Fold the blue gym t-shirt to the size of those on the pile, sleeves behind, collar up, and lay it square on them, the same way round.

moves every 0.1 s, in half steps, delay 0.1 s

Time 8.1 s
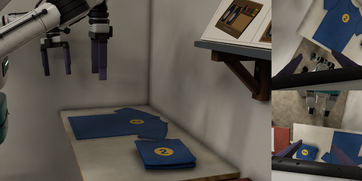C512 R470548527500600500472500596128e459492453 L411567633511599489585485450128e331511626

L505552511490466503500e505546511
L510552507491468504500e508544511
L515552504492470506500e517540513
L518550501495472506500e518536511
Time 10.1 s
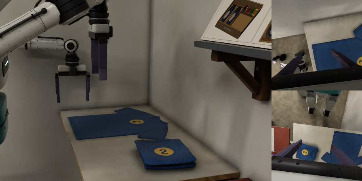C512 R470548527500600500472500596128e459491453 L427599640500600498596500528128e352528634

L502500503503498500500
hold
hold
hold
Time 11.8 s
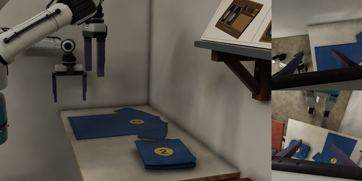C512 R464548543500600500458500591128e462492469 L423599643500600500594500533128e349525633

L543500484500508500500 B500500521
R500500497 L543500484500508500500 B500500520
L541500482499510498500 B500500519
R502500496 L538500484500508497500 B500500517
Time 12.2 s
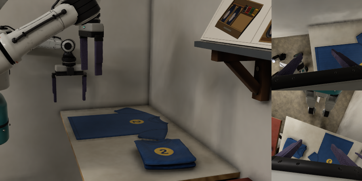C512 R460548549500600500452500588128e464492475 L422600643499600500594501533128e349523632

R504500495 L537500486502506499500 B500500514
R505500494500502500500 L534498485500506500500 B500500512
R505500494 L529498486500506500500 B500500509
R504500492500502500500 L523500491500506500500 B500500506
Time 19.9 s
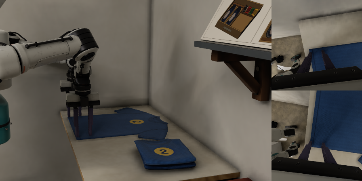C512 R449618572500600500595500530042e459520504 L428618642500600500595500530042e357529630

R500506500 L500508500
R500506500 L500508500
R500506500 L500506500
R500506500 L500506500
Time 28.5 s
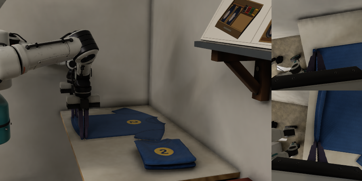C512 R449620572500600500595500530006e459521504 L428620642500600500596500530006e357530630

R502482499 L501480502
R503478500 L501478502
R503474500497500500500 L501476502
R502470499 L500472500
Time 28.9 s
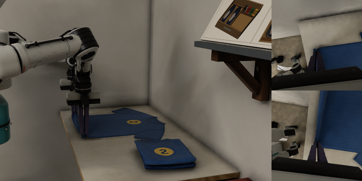C512 R450615572500600501595500530006e459518504 L428616642500600500596500530004e356529630

R501468502 L503466500
R503464500 L503462500498500501500
R503460500 L503462500
R503456500 L503458500
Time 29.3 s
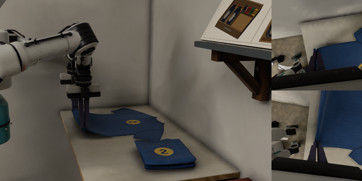C512 R450608573500600500595500530006e459515503 L429608642500600500596500530004e356527630

R503454500 L503452500
R503450500 L503450500e500474497
R502448499 L503448500e500476497
R503444500 L503446500e500482497
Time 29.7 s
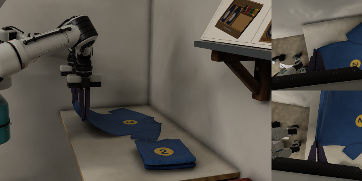C512 R451598573500600500595500530006e459510501 L429598642500600499596500530004e356523630

R504444499 L503444500e505478496
R504444499 L503442500e505480496
R503442500 L503442500e505482496
R503442500 L504444499e506480495
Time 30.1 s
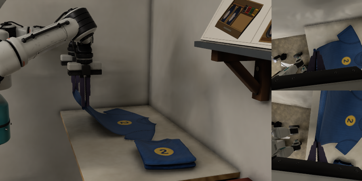C512 R452585573500600500595500530006e458504499 L430585642500600499596500530004e356518630

R503444500 L504444499e508478494
R504448499 L503446500
R502450499 L503448500
R503452500 L503452500
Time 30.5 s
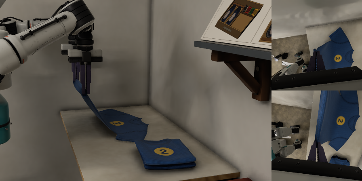C512 R452573573500600500595500530006e456499498 L431573642500600499596500530004e357514628

R503456500 L504456499
R502462499 L503462500
R500468500 L503468500
R500482500 L502480499
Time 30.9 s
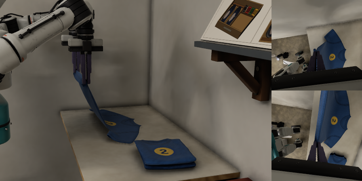C512 R453563573500600500595500530006e455495498 L431563642500600499596500530004e359510627

R500494500 L500494500
hold
hold
hold
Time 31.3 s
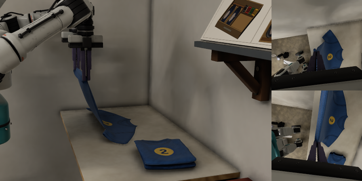C512 R453560573500600500595500530006e454494498 L432560642500600499596500530004e360509627

hold
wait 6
R500492500 L500492500
R502484499 L500482500
R500478497 L500476497
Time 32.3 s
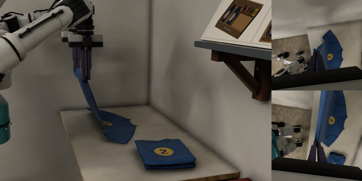C512 R453559573500600499595500530006e454494498 L432559642500600499596501530004e360509627

R500476497 L499476496
R500474497 L499474496
R499472496 L499472496
R498470494 L501470494
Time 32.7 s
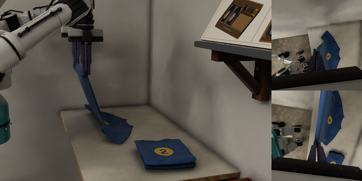C512 R453554572500600499595500530006e453492497 L431554641500600499596500530004e361507626

R497468492 L500468493e501480492
R498468491 L498468491503500500500
R500466490500502500500 L497466490
R499464488 L497466490
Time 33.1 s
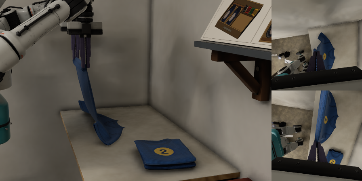C512 R452547570500600500595500530006e452490496 L431547639500600501596500530004e362504625

R496464488 L496464488
R497464485 L497464485e502476489
R497464485 L497464485e499468486
R498464484 L497462482e498466484
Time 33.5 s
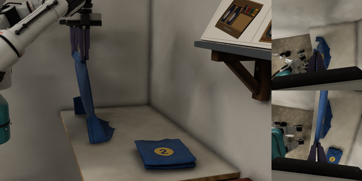C512 R452538567500600500596500529006e451486494 L431539637500600500596500530004e362500623

R497462482501500502500 L496462481e497466482
R495458476e493476478 L493458478e496466481
R494456472 L494456472e497464480
R492454466 L494454468e495460476
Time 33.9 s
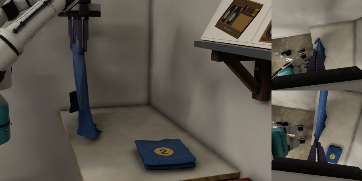C512 R451530563500600500596500529006e450482491 L430530632500600501596500530004e362492619

R493456463 L491456464e493464478
R490460463 L490460463e493474483
R487466462 L490464463
R488474467 L488474467
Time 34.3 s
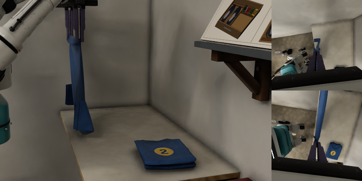C512 R449520555500600501596500529006e449477484 L428520624500600501596500530004e360485614

R487484472 L486484471e484486492
R482492476 L483492477e477484489
R481498477 L482498479e476490495
R479500478 L477502479
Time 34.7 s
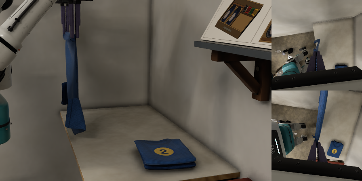C512 R446517549500600500596500529006e450474478 L424517618500600501596500530004e357481612

R479500481 L476502481
R477502482 L477502482
R478504484 L481502484
R483504487 L483504487
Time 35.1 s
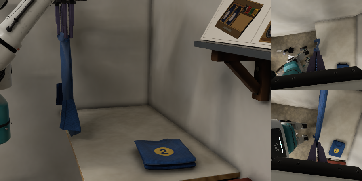C512 R441518544500600500596500529006e451472473 L419518614500600501595500530004e351481613

R486504491 L486504491
R489504495 L491504494
R493506498 L495506496
R496510498 L496512498
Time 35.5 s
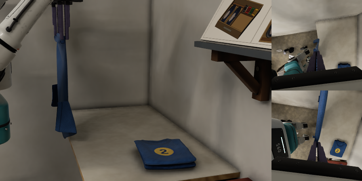C512 R438519543500600500596500529006e451472471 L417519612500600501596500530004e349482614

R498516497 L496514498
R498518497 L496518498
R497520500 L499520498
R498522501 L497522500
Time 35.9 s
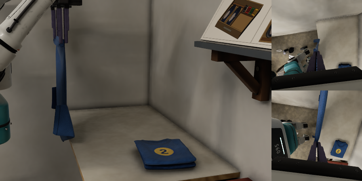C512 R437522542500600500596500529006e452472470 L416522611500600501596500530004e347483615

R500522500 L498522501
R499520498 L500520500
R499520498 L499518498e491502502
R500518500 L499518498
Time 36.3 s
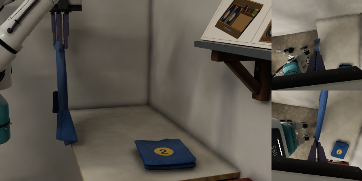C512 R437527542500600500596500529006e453473470 L416527611500600501596500530004e346486617

R500516500 L500516500
hold
hold
L500500500
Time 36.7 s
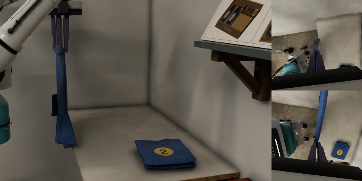C512 R437530542500600500596500529006e455474470 L416530611500600500596500530004e345486617

hold
hold
hold
hold
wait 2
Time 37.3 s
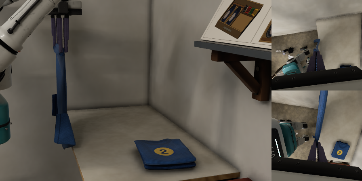C512 R437529542500600500596500529006e455474470 L416530611500600500596500530004e345486617

hold
hold
hold
hold
R510502503 L510500503
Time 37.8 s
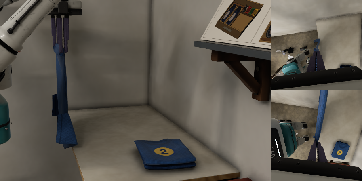C512 R437529542500600500596500529006e455474470 L416530611500600500596500530004e345486617

R519502506 L519500506
R525502507 L525502507
R528500507 L526502508
R530502508 L529500509
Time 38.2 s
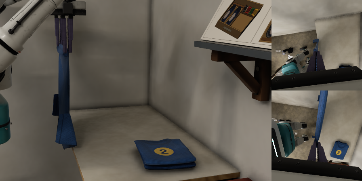C512 R441530543499600500596501529006e456475470 L420530612499600500596501530004e348486617

R530504508e501504504 L531502509
R534504510500500497500 L534504510
R534504510 L535506511500500497500
R534506510 L535506511
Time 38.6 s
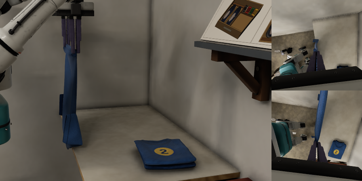C512 R448531545500600500596500529006e456477472 L427531615500600500596500530004e355485616

R534510510 L535508511
R537516510 L535514511500500500500e531498492
R537522510 L534522510e531500492
R534528510 L534528510e529506496
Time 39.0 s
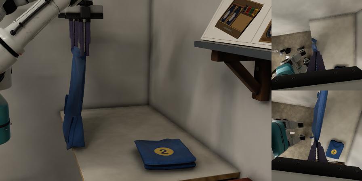C512 R456533547500600500596500529006e458479473 L435533617500600500596500530004e361485614

R533534511 L534534510
R534538510 L534538510
R534540510 L535542511
R534540510 L534540510
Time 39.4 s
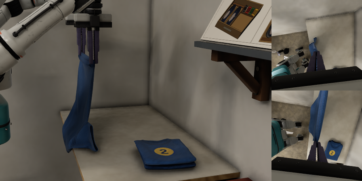C512 R464541550500600500596500529006e461484475 L442541619500600500596500530004e368488614

R534538510 L534538510
R534536510 L533536511
R533534511 L533534511
R531534509 L531534509
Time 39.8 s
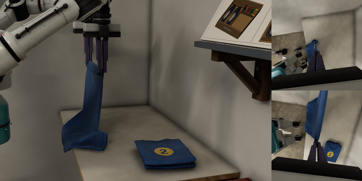C512 R471550552500600500596500529006e464489477 L450550621500600500596500530004e375492614

R531532509 L531534509
R531532509 L530532508
R529530509 L529530509e529512489
R526528508 L528528507
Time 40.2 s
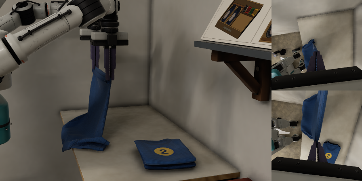C512 R478557554500600500596500529006e466494479 L457557623500600500596500529004e382496613

R525528507 L525528507
R524526505 L523526508
R522524506 L522524506
R519522506 L521522505
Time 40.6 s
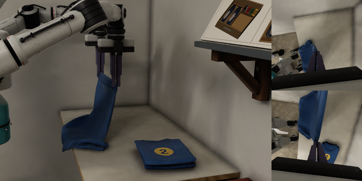C512 R484563555500600500596500529006e468498482 L462563625500600500596500530004e388500610

R516522505 L518520504
R515518504 L514518505
R512514503 L512514503
R507508502 L507508502
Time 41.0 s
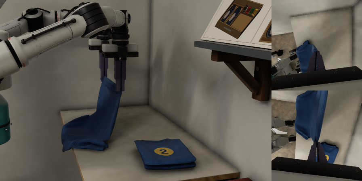C512 R487567557500600500596500529006e468501483 L466567626500600500596500529004e392503609

hold
L500500500
hold
hold
hold
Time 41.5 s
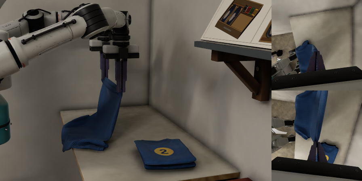C512 R488568557501600500596499529006e468502484 L467568626500600500596500529004e393504608

hold
hold
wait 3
R499500498 L497500500 B501500500
R496500498 L496500498 B502500500
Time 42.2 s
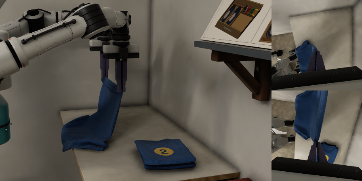C512 R488568557501600500596499529006e469502484 L467568626500600500596500529004e393504608

R495500496 L495500496 B504500500
R491500494e499490496 L492500496 B505500500
R490500493e501490492 L489500495 B506500500
R487500492498498501500e501492492 L487500492 B507500500
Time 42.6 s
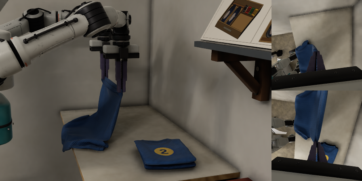C512 R488568557501600500596499529006e470501483 L467568626500600500596500529004e393503610

R486500491 L486500491 B509500500
R483500490 L483500490 B510500500
R483500490 L481500491 B510500500
R480500490 L479500488498500501500 B511500500
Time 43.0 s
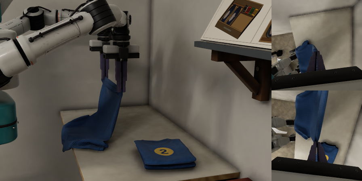C512 R488568557500600500595500530006e474499483 L467568626500600500596499529004e392501615

R478500487 L478500487 B512500500
R478500487 L478500487 B514500500
R475500486 L475500486e476486508 B514500500
R475500486 L475500486 B515500500
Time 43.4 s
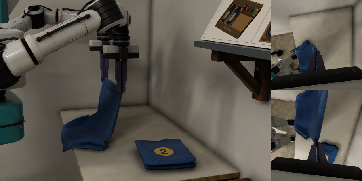C512 R488568557501600500595500530006e479497482 L467568626500600500596500529004e391500620

R474500485 L474498485 B515500500
R474500485 L474500485 B516500500
R473500483 L471500484 B516500500
R471498484 L471500484 B516500500
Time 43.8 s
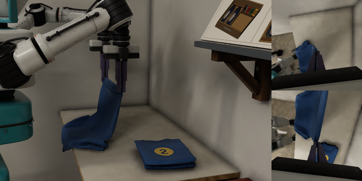C512 R488568557501600500595500530006e485495482 L467568626500600500596500530004e391497625

R471500484 L471500484 B516500500
R471500484 L471500484 B517500500
R473500483 L473500483 B517500500
R473500483 L473500483e475490503 B516500500
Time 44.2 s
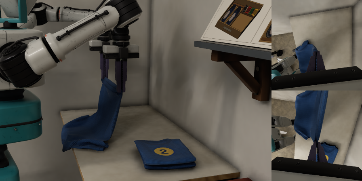C512 R488568557501600500595499530006e492493482 L467568626500600500596500529004e391497631

R473500483 L473500483 B516500500
R473500483e495486486 L472498486 B516500500
R475500486 L473500487 B515500500
R475500486 L475500486 B514500500
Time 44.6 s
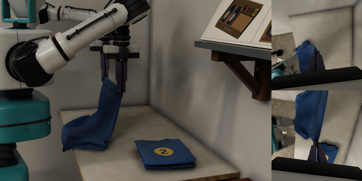C512 R488568557500600500595500530006e497491483 L467568626500600500596500529004e392495636

R475498486 L475500486 B514500500
R476500488 L477500485 B514500500
R479500488 L478500487 B513500500
R481500487 L480500490 B511500500
